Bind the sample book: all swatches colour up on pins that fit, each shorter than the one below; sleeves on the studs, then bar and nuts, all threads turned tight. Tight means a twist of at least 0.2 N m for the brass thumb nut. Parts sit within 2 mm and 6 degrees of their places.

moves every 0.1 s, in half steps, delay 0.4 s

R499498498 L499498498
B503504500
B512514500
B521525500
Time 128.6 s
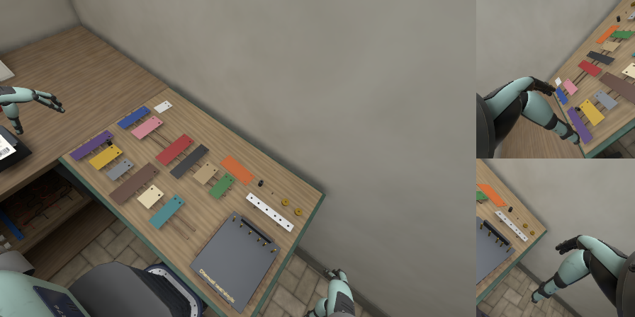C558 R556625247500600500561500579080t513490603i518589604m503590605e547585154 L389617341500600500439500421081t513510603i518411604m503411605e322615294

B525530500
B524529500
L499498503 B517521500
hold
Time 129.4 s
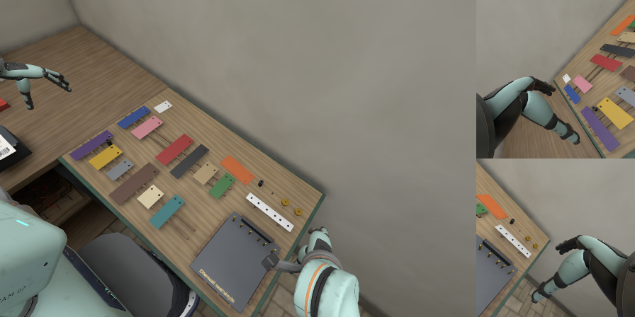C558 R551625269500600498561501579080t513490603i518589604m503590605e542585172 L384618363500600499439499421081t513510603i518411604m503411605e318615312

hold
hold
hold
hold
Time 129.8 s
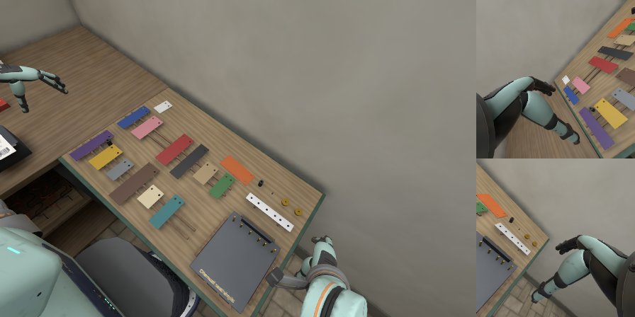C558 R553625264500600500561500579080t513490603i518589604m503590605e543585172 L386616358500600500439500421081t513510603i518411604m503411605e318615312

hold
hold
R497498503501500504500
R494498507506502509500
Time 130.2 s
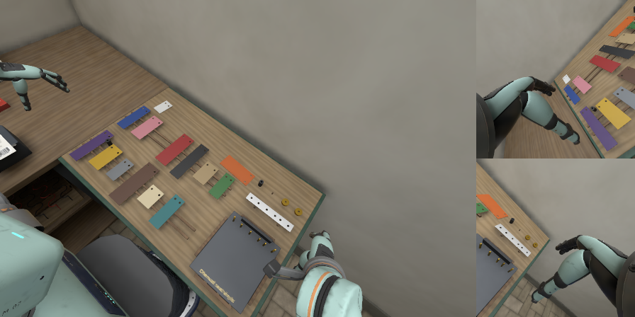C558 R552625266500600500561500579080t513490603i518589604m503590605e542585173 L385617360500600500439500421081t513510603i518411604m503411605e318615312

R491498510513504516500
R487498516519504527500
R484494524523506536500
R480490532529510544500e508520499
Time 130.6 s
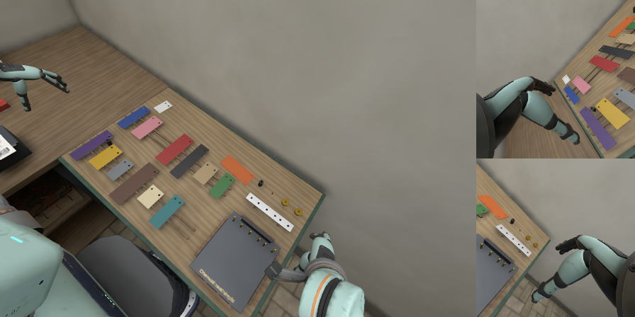C558 R552625266498600501561501579080t513490603i518589604m503590605e542584173 L385617359500600500439500421081t513510603i518411604m503411605e318615312

R479482539535512555500e514536498
R482470546541516563500
R487456553546520572500e519542503
R498444555551522583500e521550509
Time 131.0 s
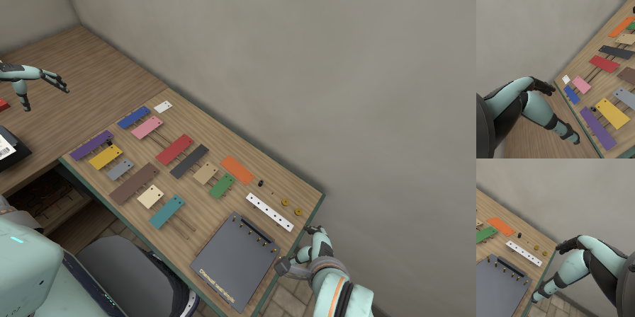C558 R548624272476596516564503576080t513490603i518589604m503590605e544587172 L385617359500600500439500421081t513510603i518411604m503411605e318615312

R514434555552526591500e521550515
R537428554551532600500e522550521
R562426553551536611500e522556523
R590438548550540618500e523556530
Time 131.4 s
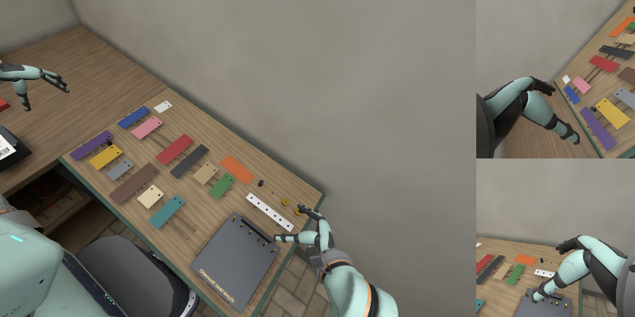C558 R543616284438563548570515570080t513490603i518589604m503590605e547595172 L385617359500600500439500421081t513510603i518411604m503411605e318615312

R616462542546544624500e521556537
R636496538542548630500
R646534536534552633500e519544553
R644576530527558631500e517536558
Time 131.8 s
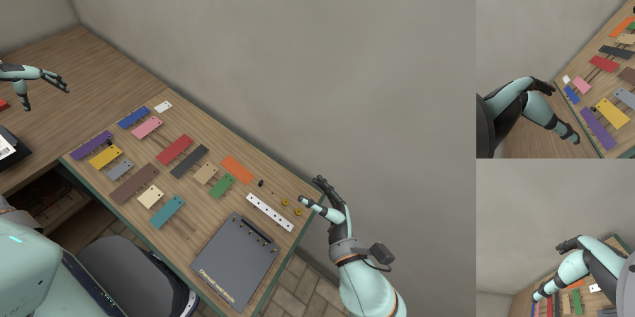C558 R554598297435485574563544564080t513490603i518589604m503590605e552606177 L385617359500600500439500421081t513510603i518411604m503411605e318615312

R635610514518566624500e515532563
R620624493509574613500e511522560
R596626470499578600500e509506555
R566628450491580590500e507504555
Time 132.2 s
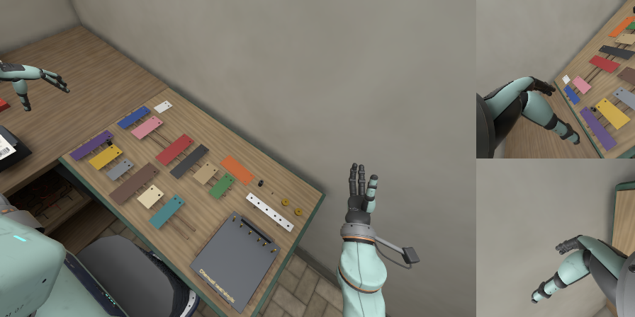C558 R587599305509432572527572564080t513490603i518589604m503590605e556617187 L385617359500600500439500421081t513510603i518411604m503411605e318615312

R541622436484578582500e506500552
R522602431480568579500e505492545
R509574432484554578500e504488537
R498550441490542577500e502486527
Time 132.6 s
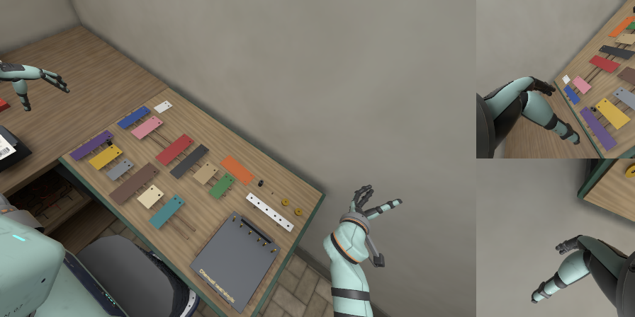C558 R613628301586469540499578562080t513490603i518589604m503590605e559622199 L385617359500600500439500421081t513510603i518411604m503411605e318615312

R485530452498532576500e502482521
R473516466504524574500
R465500477507516571500
R461488488512510566500
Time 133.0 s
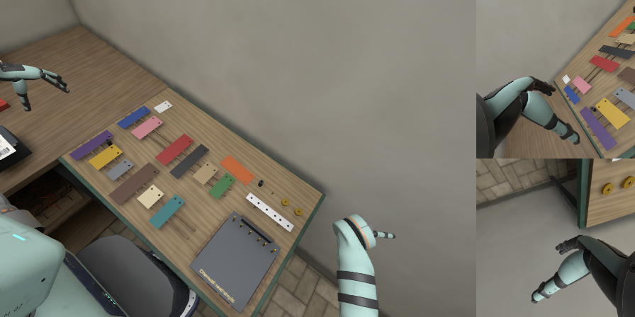C558 R618651286596527497479580556080t513490603i518589604m503590605e560621207 L385617359500600500439500421081t513510603i518411604m503411605e318615312

R457478496516506560500
R455470501518500555500
R456466503516496552500e502484514
R455466507512494547500
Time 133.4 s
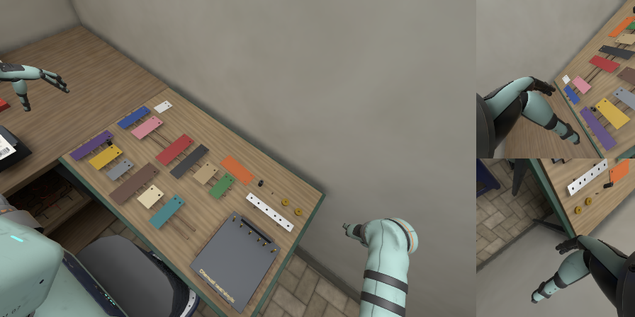C558 R611655279567573485450559563080t513490603i518589604m503590605e560618210 L385617359500600500439500421081t513510603i518411604m503411605e318615312

R456470509510494541500
R458474508505492535500
R460478508503490529500
R465482505501492523500
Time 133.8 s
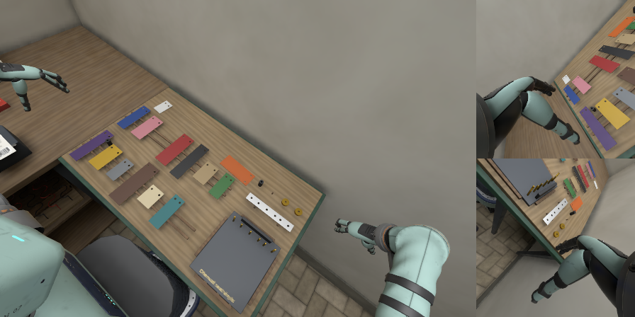C558 R600650280533594495432527568080t513490603i518589604m503590605e560615212 L385617359500600500439500421081t513510603i518411604m503411605e318615312

R474486504499494518500
R479488502499494513500
R487492501501496508500
hold
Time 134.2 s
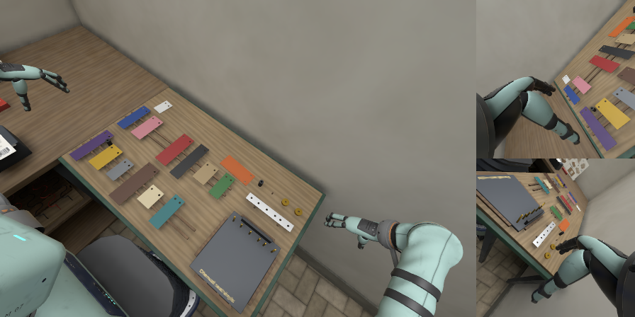C558 R590646283509600500423507564080t513490603i518589604m503590605e560613216 L385617359500600500439500421081t513510603i518411604m503411605e318616312

hold
hold
hold
hold
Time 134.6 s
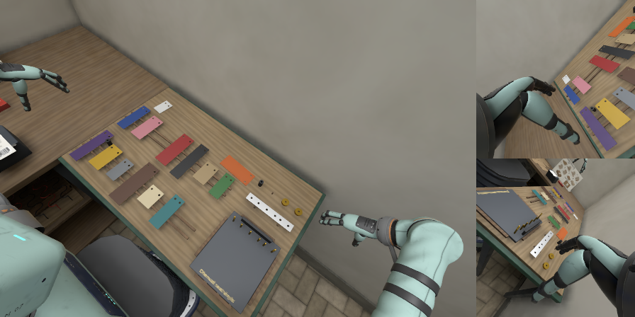C558 R587644284500600500421500561080t513490603i518589604m503590605e560613218 L385617359500600500439500421081t513510603i518411604m503411605e318616312

R497494497
hold
R499496496
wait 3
L506500498500504500500
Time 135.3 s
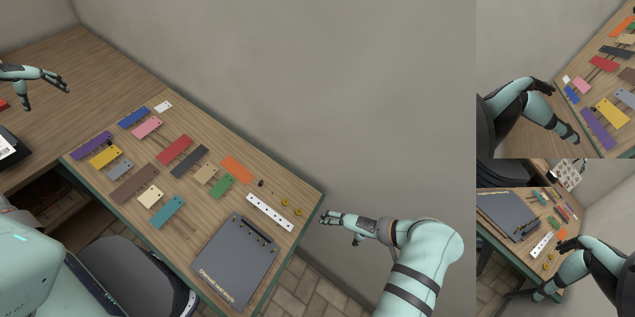C558 R586644283500600500421500561080t513490603i518589604m503590605e560613218 L385617359500600500439500421081t513510603i518411604m503411605e318616312

L519510494498512501500
L537522491496522501500
L556530488496534501500e517506532
L568538481496544501500e522508539
L579546472496550501500e525504542
Re501494504 L586550463496556501500e531502544
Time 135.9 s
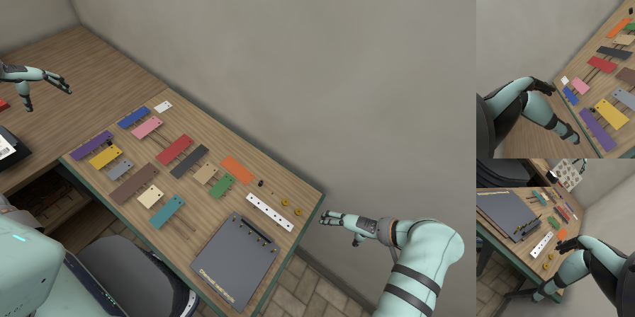C558 R586644283500600500421500561080t513490603i518589604m503590605e560613218 L387618359499600499435499424081t513510603i518411604m503411605e319615313

L586552457497560499500e532498547
L581552450499562496500e532492543
L573554445499560496500e532490541
L561550443500558496500e532486537
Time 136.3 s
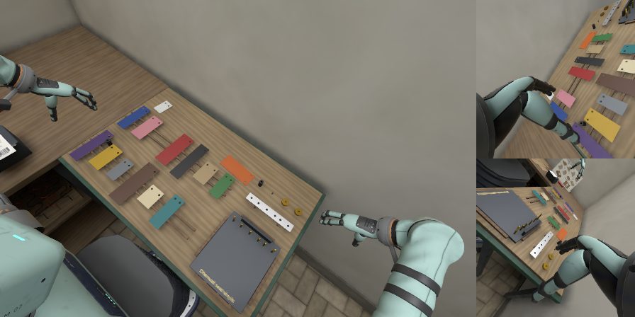C558 R586644283500600500421500561080t513490603i518589604m503590605e560613218 L402627355496600497415495447081t513510603i518411604m503410605e323616320

L549546446500552496500
L536544451500544494500e525484524
L526538457500538494500e521484520
L518530465501532493500e519488516
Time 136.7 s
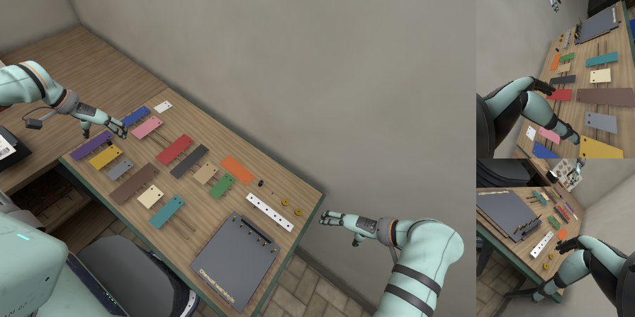C558 R587644283500600500421500561080t513490603i518589604m503590605e560612218 L420639345494600497401494490081t513510603i518411604m503410605e331614330

L512522471501524493500e511492511
L507516480500516494500e509492507
L502508488499510496500e506492504
L499502492e503498503
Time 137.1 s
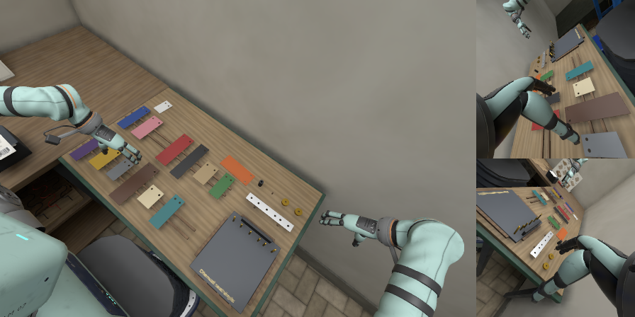C558 R587644283500600500421500561080t513490603i518589604m503590605e560612218 L429649335496600499403496525081t513510603i518411604m503410605e336609335

L499500496
hold
hold
hold
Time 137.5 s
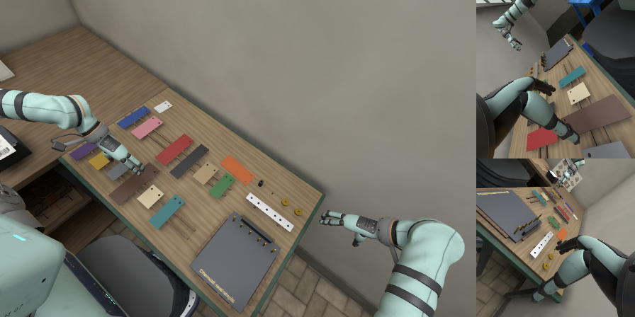C558 R587644283500600500421500561080t513490603i518589604m503590605e560612218 L431654331500600500407500538081t513510603i518411604m503410605e338606337

hold
hold
L495494498
hold
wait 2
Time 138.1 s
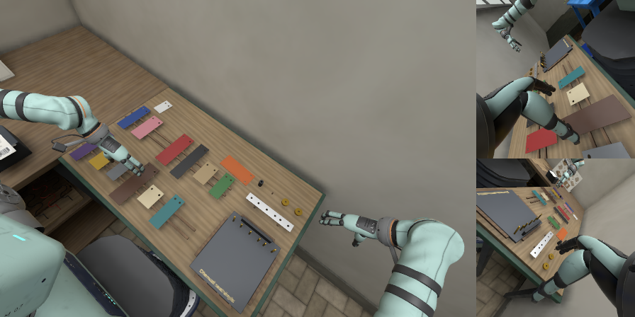C558 R587644283500600500421500561080t513490603i518589604m503590605e560612218 L431654330500600500407500538081t513510603i518411604m503410605e338606337

Lm500501500
Li498500500m500513500
Li497500500m500540488
Li496500500m501547471
Li497500500m502538460
Li498500500m502518467
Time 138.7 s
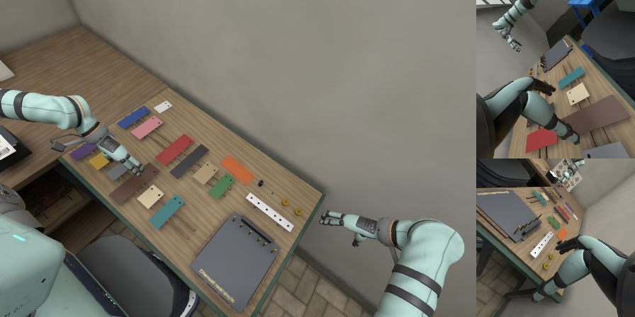C558 R587644283500600500421500561080t513490603i518589604m503590605e560612218 L431654330500600500407500538081t513510603i518411604m503411605e338606337

hold
hold
hold
L503500503502502499500t500495501i499505501
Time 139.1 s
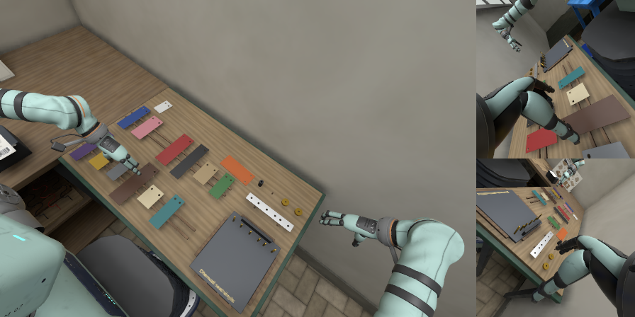C558 R587644283500600500421500561080t513490603i518589604m503590605e560612218 L431654330500600499407500538064t513510603i514411604m504458580e338606337

L514504507502504499500t500489501i500511501
L531510518500506500500t500488501i500511501
L548516528500508500500t500487500i500512500
L567522538499510498500t500489501i500511501m500500499
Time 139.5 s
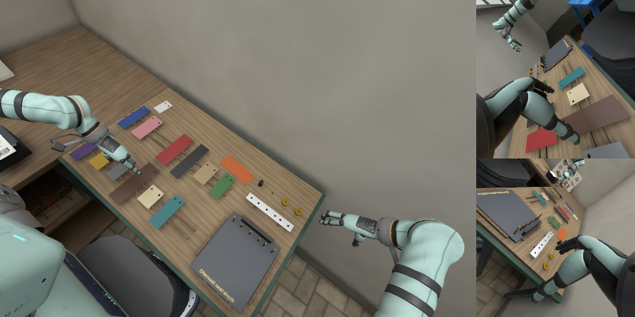C558 R587644283500600500421500561080t513490603i518589604m503590605e560612218 L431654330500600499407500538061t513510603i513411604m505464563e338606337

L580528543499514498500t500499500i500502500m500499500
L587530545502514499500t500496500i500503500
L588530547502514499500t500500499i500499499
L589530548501514497500
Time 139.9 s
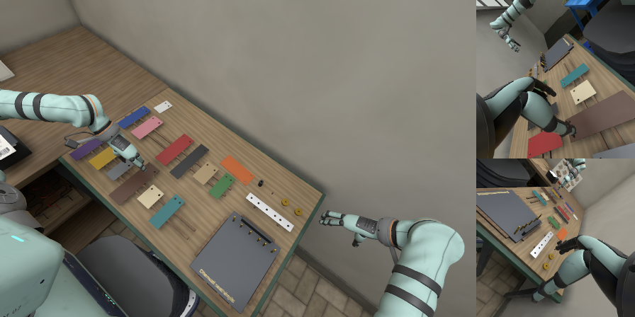C558 R586644283500600500421500561080t513490603i518589604m503590605e560612218 L438656334500600500409500542042t513498605i513423605m505464563e345617344

L586530547501514497500t500501500i500499500m500501500
L573528542503512497500
L556526531503510497500
L533526519
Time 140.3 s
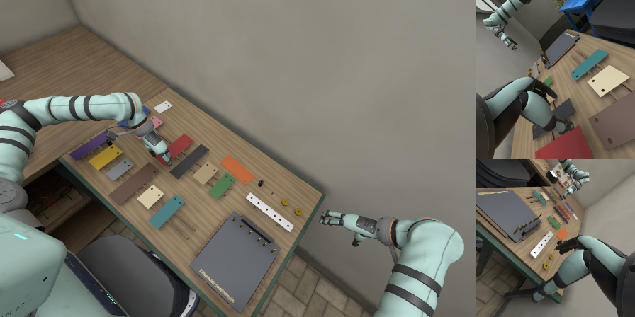C558 R587644283500600500421500561080t513490603i518589604m503590605e560612218 L457663345500600498415501552034t513493605i513429605m505463563e367631353

L513524510
L501514504502500499500
hold
hold
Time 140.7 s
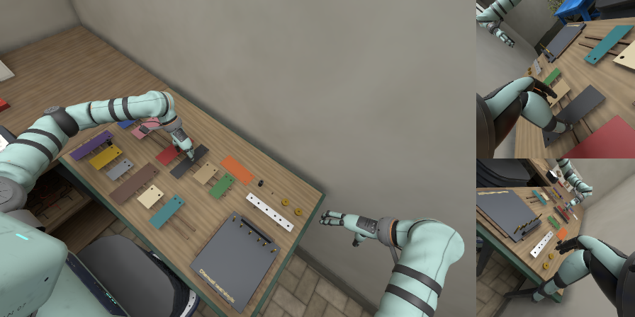C558 R587644283500600500421500561080t513490603i518589604m503590605e560612217 L473670354500600498420501561036t513494605i513428605m505464563e386637355

hold
hold
L496508500
L495518498
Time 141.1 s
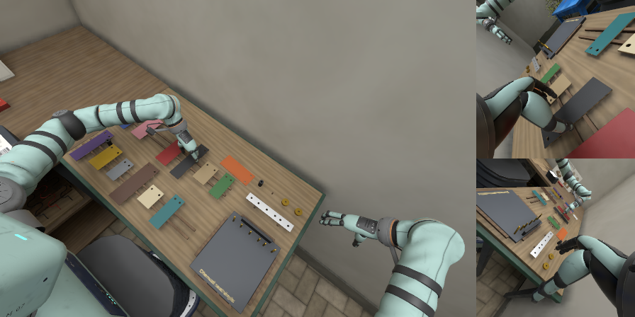C558 R587644283500600500421500561080t513490603i518589604m503590605e560612217 L476674355501600499421501561036t513494605i513428605m505464563e389639354

L495520498499500498500
L497520497
L499518498
L497516499t500498500i500503500
L497508499t500492500i500509500
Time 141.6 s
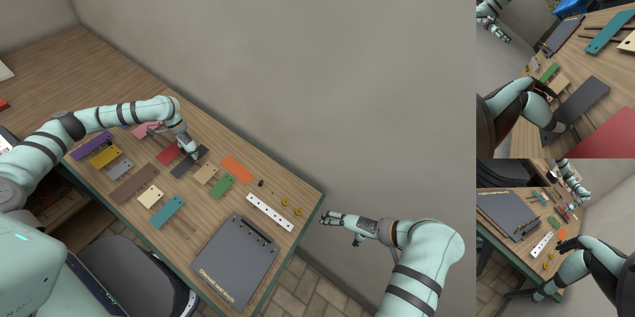C558 R587644283500600500421500561080t513490603i518589604m503590605e560612217 L475676355501600499421501561036t513494605i513428605m505464563e388640354

Lt500489500i500512500
Lt500489500i500511500
Lt500501500i500501500
Lt500496499i500506499m500500499
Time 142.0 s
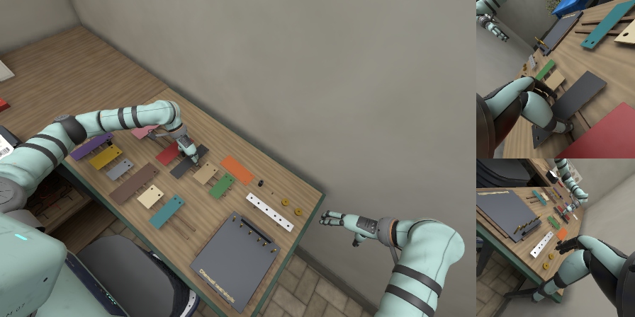C558 R587644283500600500421500561080t513490603i518589604m503590605e560612217 L475681355501600499421502561035t513494605i513428605m505464563e388643352

Lt500490498i501511498m500500497
Lt501485497i502515497
L497492499t501485498m500500497
L497482499t501484498i502516497m500500497
L497468499
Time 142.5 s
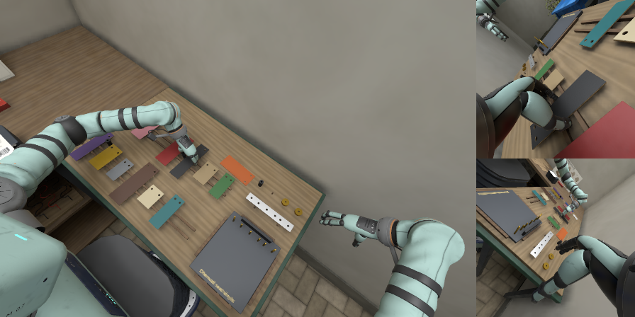C558 R587644283500600500421500561080t513490603i518589604m503590605e560612217 L475681355501600499421502561027t513489605i513435606m505464562e388643352

L500456496m500500497
L509444479t501484497
L518440458
L530456434m500500498
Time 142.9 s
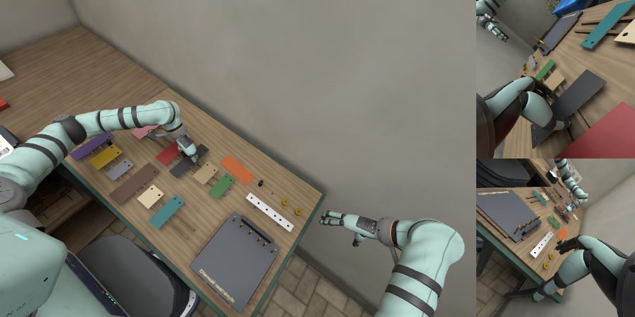C558 R587644283500600500421500561080t513490603i518589604m503590605e560612217 L475680355501600499421502561025t513487604i513436605m505464559e388643353

L541474414
L546484406
L546488406m500499498
L544490407e560512489
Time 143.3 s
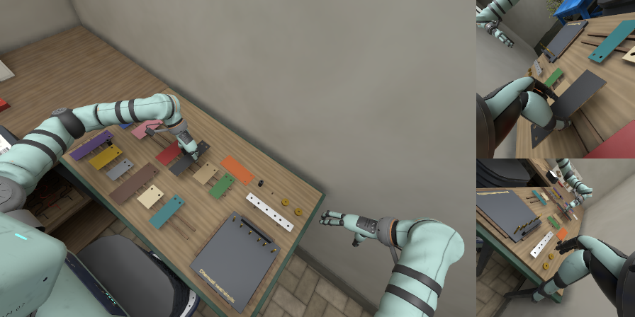C558 R587644283500600500421500561080t513490603i518589604m503590605e560612217 L477669350501600499421502561025t513487605i513436605m505464556e389637355

L544490407
L544490407
L544490405
L542490407
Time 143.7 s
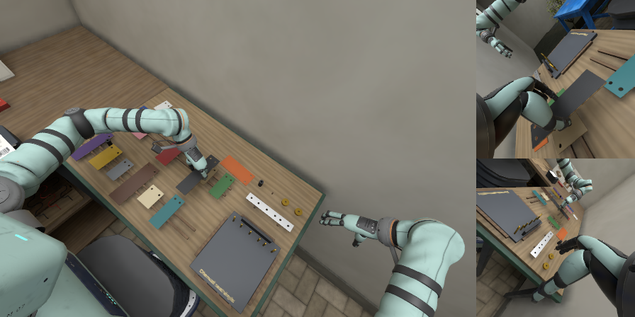C558 R587644283500600500421500561080t513490603i518589604m503590605e560612217 L487665331501600499421501561025t513487604i513436605m505463554e399636354

L544490407
L544490407
L544488407e575500457
L544488407
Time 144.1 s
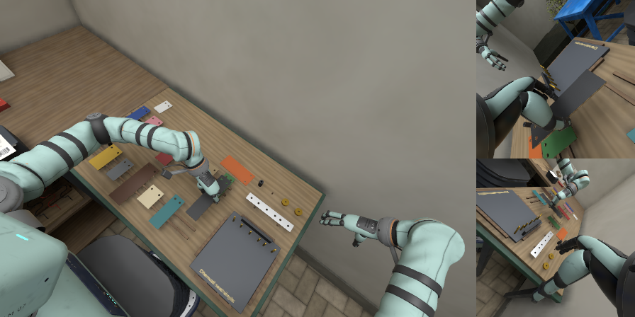C558 R587644283500600500421500561080t513490603i518589604m503590605e560612217 L498664310501600499421501561025t513487604i513436605m505463553e414637351

L542490407
L542490407
L541490410
L537492420499498498500
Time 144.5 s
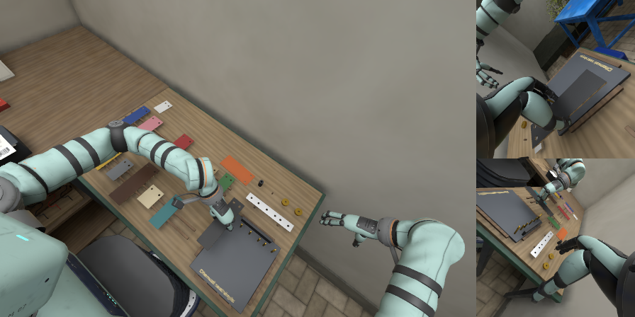C558 R587644283500600500421500561080t513490603i518589604m503590605e560612217 L509662290501600499421501561025t513487604i513436605m505463553e431636343

L530498436
L518508460
L507516484
L499512496
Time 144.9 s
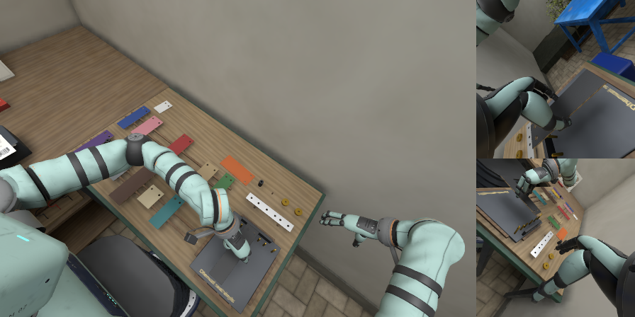C558 R587644283500600500421500561080t513490603i518589604m503590605e560612217 L519661269501600499421501561025t513487604i513436605m505463553e446633331

hold
hold
hold
hold
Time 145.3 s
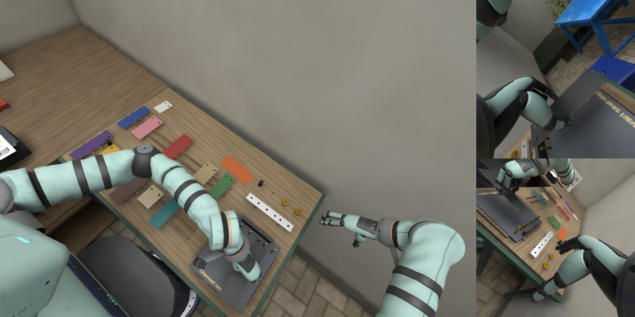C558 R587644283500600500421500561080t513490603i518589604m503590605e560612217 L524663259501600499420501561025t513487604i513436605m505463553e452633324

hold
Lt502484498
hold
hold
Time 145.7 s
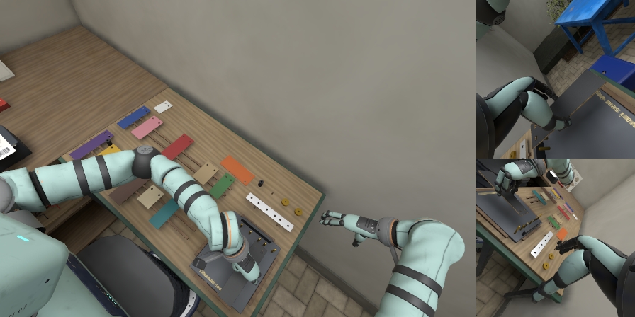C558 R587644283500600500421500561080t513490603i518589604m503590605e560612217 L524664259501600499420502561025t513487604i513436605m505463553e452633323

hold
hold
L506502510
L515510522501500497500
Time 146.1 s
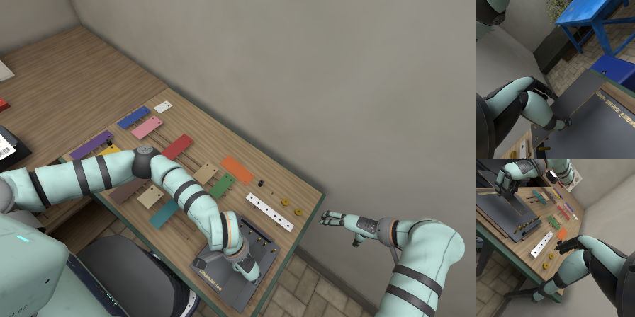C558 R587644283500600500421500561080t513490603i518589604m503590605e560612217 L524664259501600499420502561025t513487605i513436605m505463553e452633324

L519516531
L520520533
L513522521
L504520509
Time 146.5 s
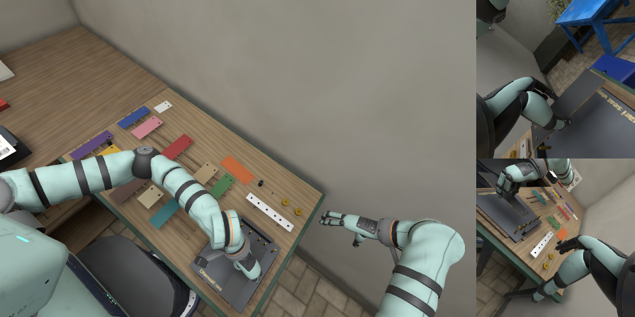C558 R587644283500600500421500561080t513490603i518589604m503590605e560612217 L525665261501600499420502561025t514487605i513436605m505463553e452634323

L499510503
L497502499502500499500
hold
hold
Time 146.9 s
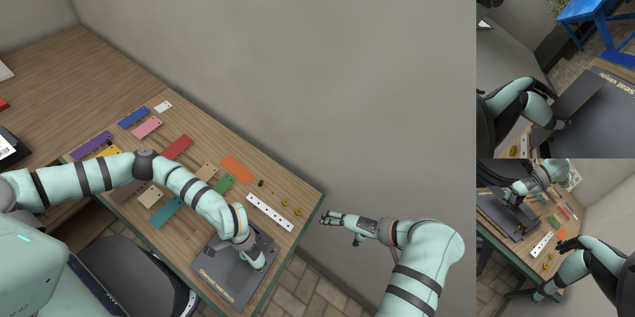C558 R587644283500600500421500561080t513490603i518589604m503590605e560612217 L529670267502600499420502561025t514487605i513436605m505463553e451636323

L496496500
hold
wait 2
L497498499
L498502501502502499500
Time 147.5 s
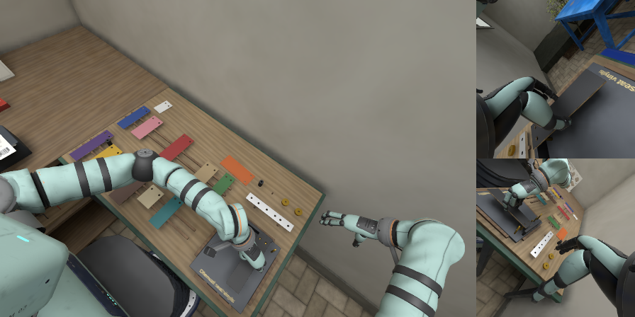C558 R587644283500600500421500561080t513490603i518589604m503590605e560612217 L529671267502600500420502561025t514487605i513436605m505463553e451637323

L498504501
L497504499
L496506500
L496506500
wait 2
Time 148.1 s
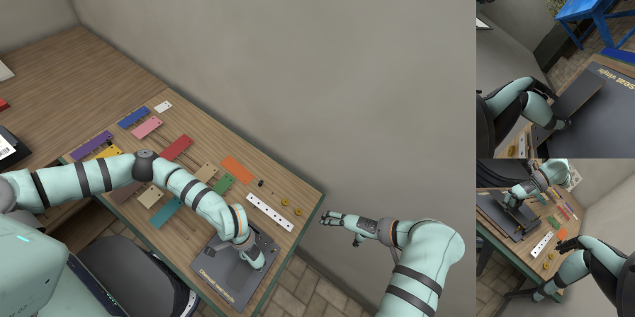C558 R587644283500600500421500561080t513490603i518589604m503590605e560612217 L529672267502600501421502561025t514487605i513436605m505463553e451637323

hold
hold
hold
L497508499
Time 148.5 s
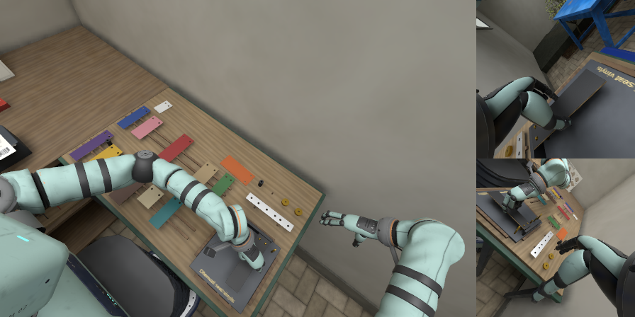C558 R587644283500600500421500561080t513490603i518589604m503590605e560612217 L529674267502600501421502561025t514487605i513436605m505463553e450639323

L497520499
L497524499
L496522501t500488498i501512498
L496512501t500496500i500504500
Lt500501500i500499500
L497500499i500499500
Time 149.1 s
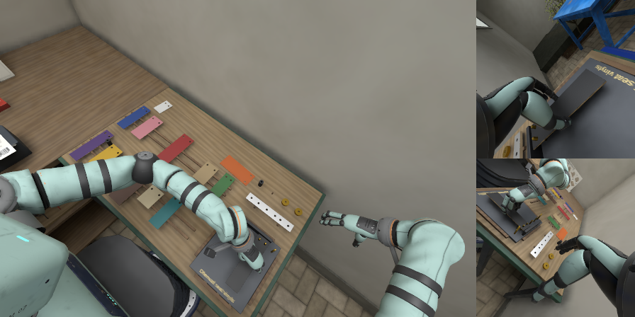C558 R587644283500600500421500561080t513490603i518589604m503590605e560612217 L529676267502600501421502561025t514487605i513436605m505463553e450640322

Lt500502500i500499500
Lt500503500i500498500
Lt500505500i500497500
Lt501506500i501497500
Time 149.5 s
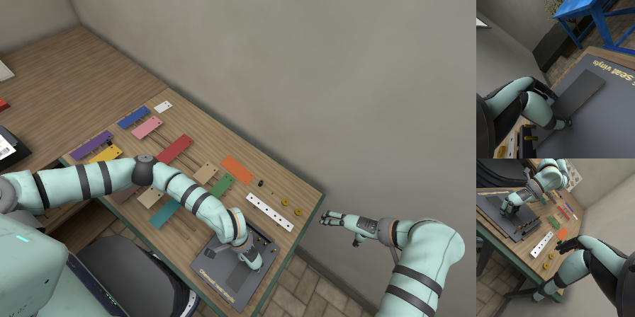C558 R587644283500600500421500561080t513490603i518589604m503590605e560612217 L529679267502600501421501561027t513488605i513435606m505463553e449642322

Lt501507500
Lt501507500i500499500
hold
hold
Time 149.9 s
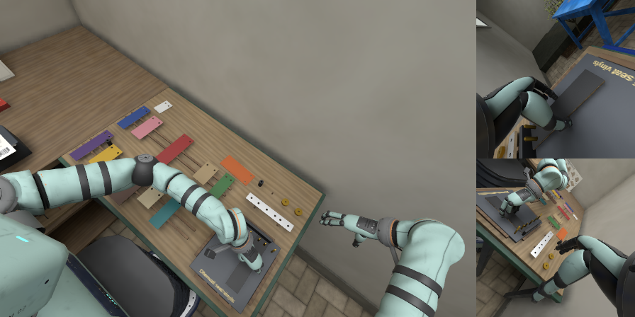C558 R587644283500600500421500561080t513490603i518589604m503590605e560612217 L529679267502600501421501561029t513489605i513432606m505463553e450642322

Lt500504500
hold
hold
L496496501
